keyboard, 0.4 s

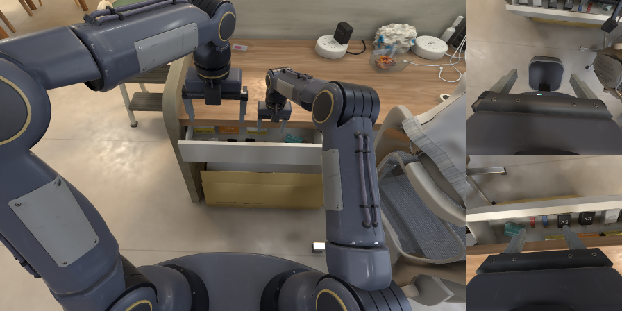R 141 677 587, 0 100 -1, -100 0 3, 76. L -39 413 399, 0 100 0, 100 0 -3, 110. Camera 829, 0 82 57, 100 0 0

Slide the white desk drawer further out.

R> a2 f55 s1
